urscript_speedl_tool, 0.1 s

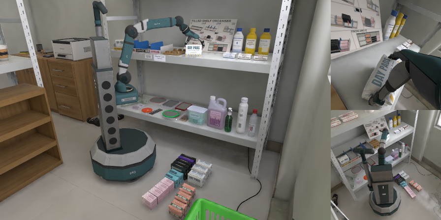R 226 241 1816, 7 94 33, 98 0 -21, 96, tips 15 -22 118, 21 117 118, 4 119 118. Base. Camera 1253, 0 40 92, 100 1 0

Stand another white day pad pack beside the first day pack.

speedl(in_tool([-0.005, 0.002, -0.001, -0.30, 0.69, 0.61]), a=5)
rq_move(0)
set_thumb([0.000, 0.000, 0.000])
set_index([0.000, 0.000, 0.000])
set_middle([0.000, 0.000, 0.000])
set_base([0.000, 0.000, 0.00])
